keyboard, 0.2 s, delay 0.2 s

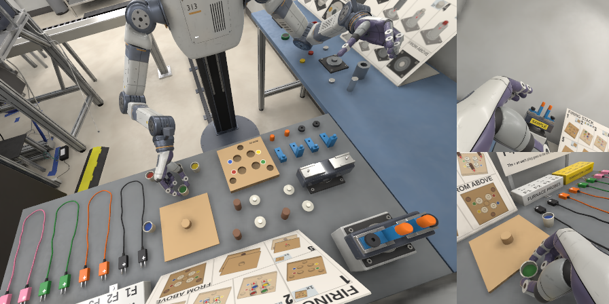R -243 633 271, 55 70 -45, -63 0 -78, 14, tips 15 26 124, 15 68 125, 6 43 72, -10 40 64, -21 39 58. L 316 362 522, -57 19 -80, -68 44 59, 96, tips 15 12 123, 21 -106 124, 4 -106 125, -13 -107 122, -28 -104 102. Base. Camera 665, -11 84 53, 99 13 0

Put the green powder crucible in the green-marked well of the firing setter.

R> d35 r9 w11 q2 x14 middle 0 0 -1 ring 0 1 0 little 0 1 -1
